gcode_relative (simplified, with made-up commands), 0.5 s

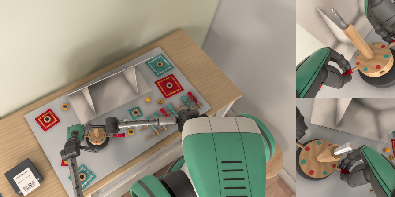R 444 114 856, -26 12 -96, 80 -53 -29, 7, tips 12 35 124, 25 55 125, 7 57 125, -10 43 56, -22 41 51. L 520 239 861, 19 -11 -98, -81 55 -22, 7, tips 14 -34 124, 24 -56 125, 8 -56 125, -10 -43 56, -22 -42 51. Base. Camera -45 374 2261, 35 -33 -88, -57 -82 8

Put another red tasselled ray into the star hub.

T1 G91 G1 X8.3 Y11.1 Z0.6 A0.3 B0.5 C-0.1 S0.0
T1 M100 (thumb) 2.2 1.1 -1.3
T1 M100 (little) -0.5 1.4 -1.3
T2 G91 G1 X-7.2 Y-12.1 Z0.1 A0.0 B0.0 C0.0 S0.0
T2 M100 (thumb) 1.2 -0.7 -0.6
